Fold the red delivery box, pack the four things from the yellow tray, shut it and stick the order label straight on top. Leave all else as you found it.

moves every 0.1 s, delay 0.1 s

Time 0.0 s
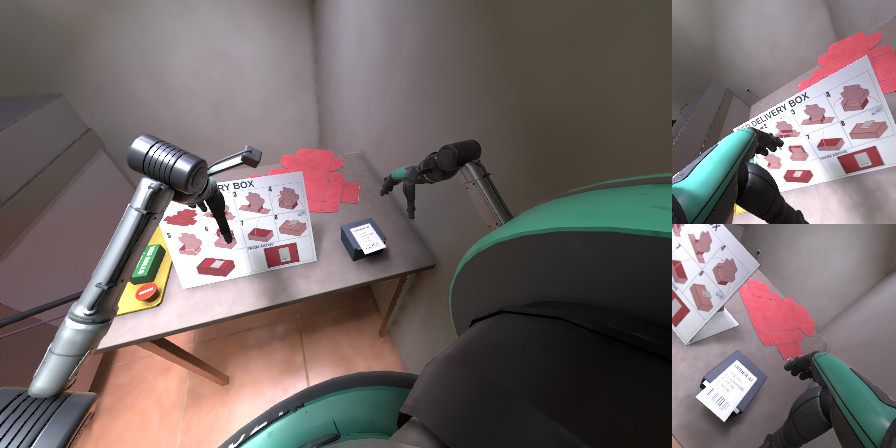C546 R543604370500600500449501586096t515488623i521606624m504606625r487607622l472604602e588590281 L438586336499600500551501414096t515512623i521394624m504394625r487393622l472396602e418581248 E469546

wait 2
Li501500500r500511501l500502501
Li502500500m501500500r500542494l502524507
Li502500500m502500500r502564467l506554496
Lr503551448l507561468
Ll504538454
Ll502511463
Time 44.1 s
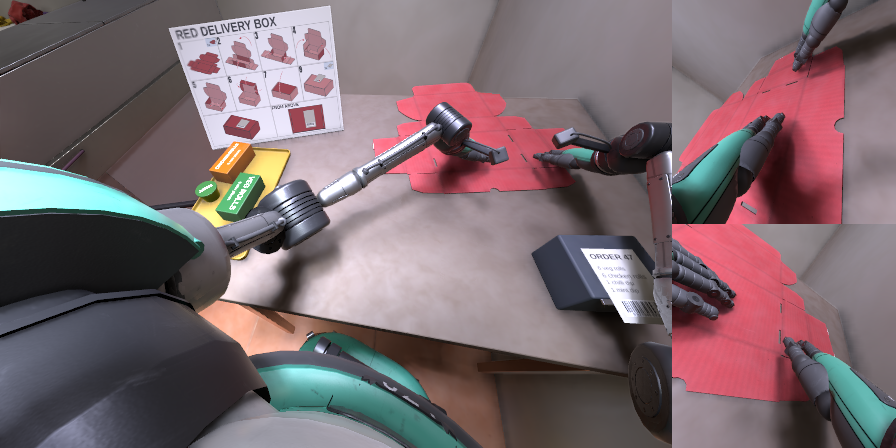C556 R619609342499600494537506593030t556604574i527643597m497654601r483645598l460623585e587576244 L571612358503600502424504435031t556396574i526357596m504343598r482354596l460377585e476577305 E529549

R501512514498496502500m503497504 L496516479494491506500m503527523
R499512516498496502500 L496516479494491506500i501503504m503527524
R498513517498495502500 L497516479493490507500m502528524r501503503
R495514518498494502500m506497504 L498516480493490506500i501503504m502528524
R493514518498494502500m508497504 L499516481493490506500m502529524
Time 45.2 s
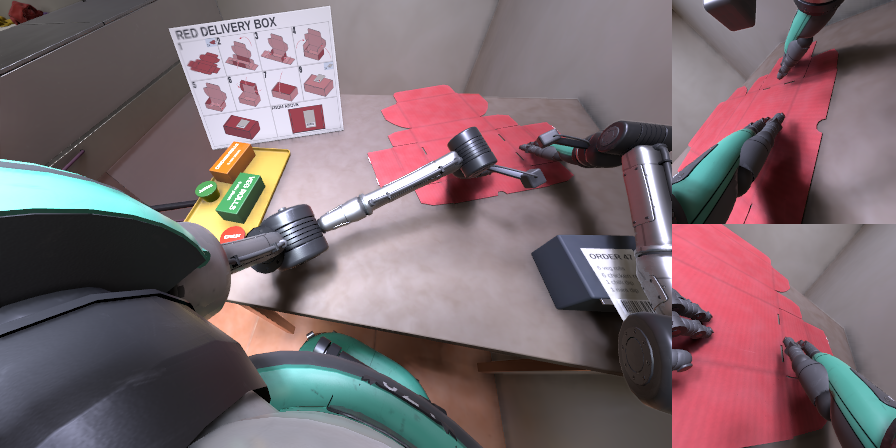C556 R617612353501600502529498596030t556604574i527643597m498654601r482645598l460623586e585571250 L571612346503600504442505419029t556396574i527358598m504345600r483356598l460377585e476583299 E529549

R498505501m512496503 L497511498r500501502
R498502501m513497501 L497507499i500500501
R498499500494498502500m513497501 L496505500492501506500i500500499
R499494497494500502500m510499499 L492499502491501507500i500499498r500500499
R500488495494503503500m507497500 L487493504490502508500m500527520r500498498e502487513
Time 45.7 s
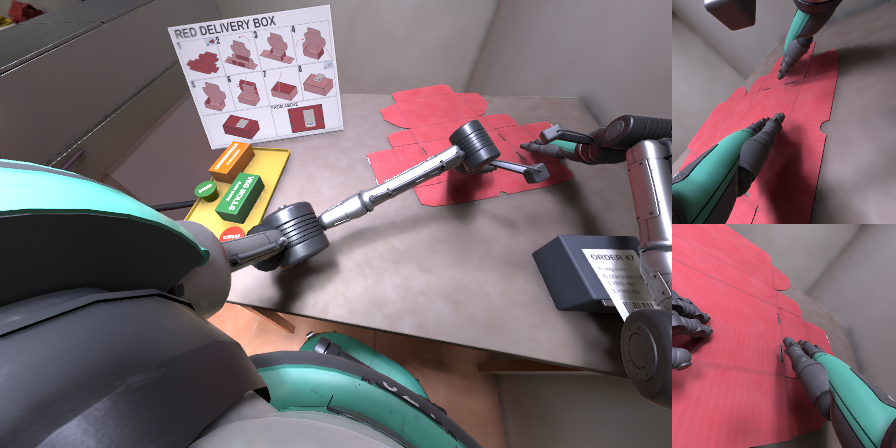C556 R617610352499600497529503596030t556604574i527643597m512654599r482645598l460622587e585569250 L570609346500600501441501419027t556396574i527358598m507350606r483357600l460377585e476581299 E529549

R503481492493507503500m504497501 L480486509488503509500m499526518e497480521
R505476490492510503500m493498503 L473481514486503510500m498520513e497477523
R505474488491511504500m491502501 L469475518485504511500m497512508e497473523
R505474487490512504500m491501502 L469471519486505511500m497503502e495467527
R504481490493509503500m495501501 L478476514490503507500m497491495e495472521
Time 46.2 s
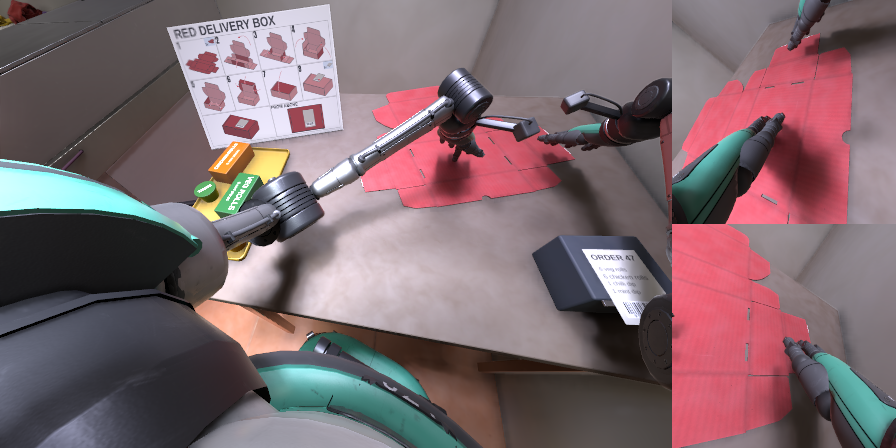C556 R619598345491598484544518588030t556604574i527643597m507654601r482645598l460622587e587563253 L557598352485597483437477426017t556396574i527357597m506371621r483355598l460377585e473570310 E529549

L490488506m498480485e498486510
Rm499500500 Lm499480483
R500501500m500500499 Lm500486487
hold
Rm500500499 B498496506
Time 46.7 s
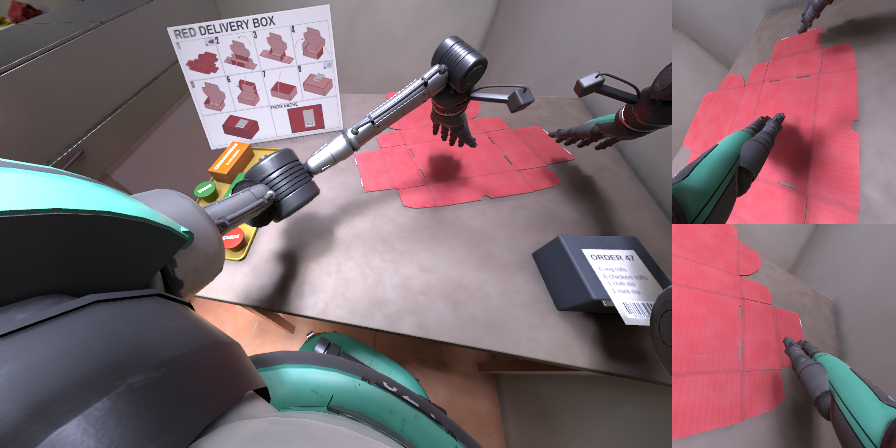C556 R619596344490598482547521586030t556604574i527643597m505653602r482645598l460622587e587562254 L554595353482596479437472427028t556396574i527357597m504348603r483355598l460377585e472566313 E529549

Lm500499499 B493487517
Rm500500501 B488475532
R501499497500500500500 B483466544
R502499496 B481459553
B479455557
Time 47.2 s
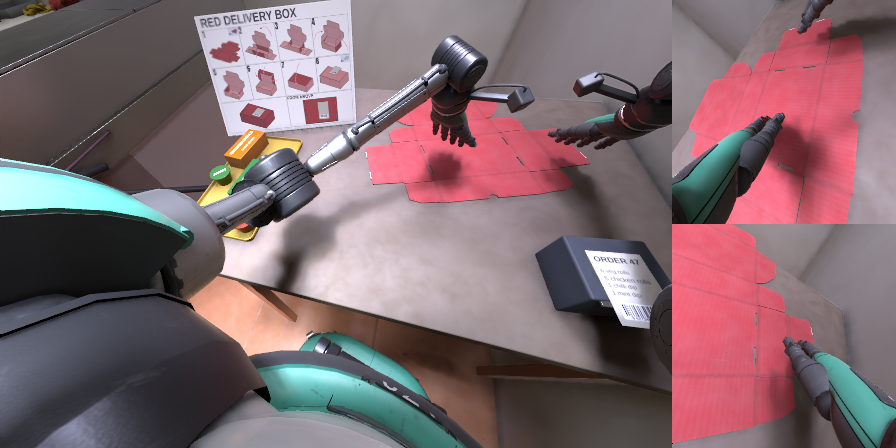C556 R619596344490598482547521586030t556604574i527643597m505654602r482645598l460622587e587562254 L554594353482596479437472427029t556396574i527357597m504347602r483355598l460377585e473566313 E529549

B480455558
B481459554
B484466545
L499501501 B487475533
B493486519
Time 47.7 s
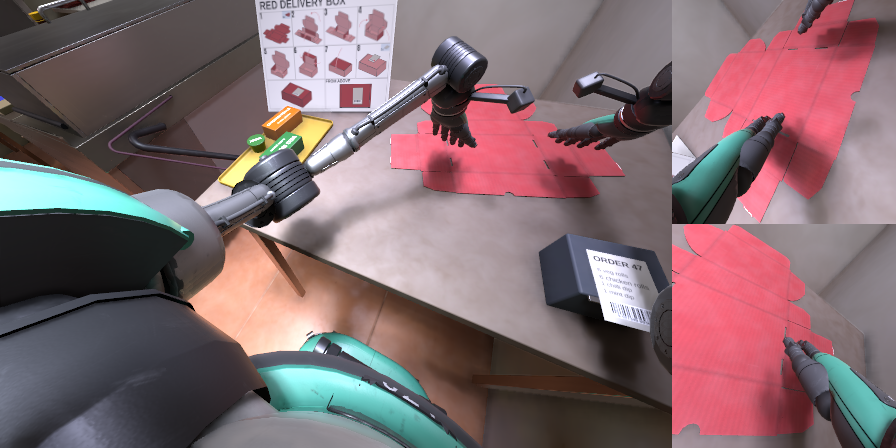C556 R619596345490598482547521586030t556604574i527643597m505654602r482645598l460622587e587562254 L554594353482596479437473427029t556396574i527357597m504347602r483355598l460377585e472566314 E529549

hold
hold
hold
hold
hold
